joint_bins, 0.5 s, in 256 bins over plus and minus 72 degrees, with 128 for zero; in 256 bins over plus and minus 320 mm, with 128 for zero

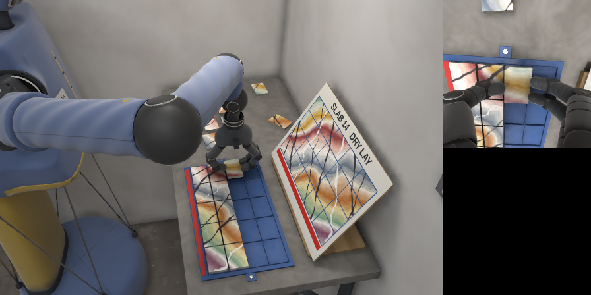R joints 116 38 -117 120 -71 13 165, 656 -180 867, 0 0 -100, 100 8 0, 41, tips 0 -32 159, 15 31 160, -15 31 160. Torso joints 556. Base. Camera 539 -1137 1810, 6 74 -66, 100 -10 -1

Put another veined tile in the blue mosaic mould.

127 128 128 128 128 127 128 44 128 128 128 128 128 128 128 128 128 128 128 128 128
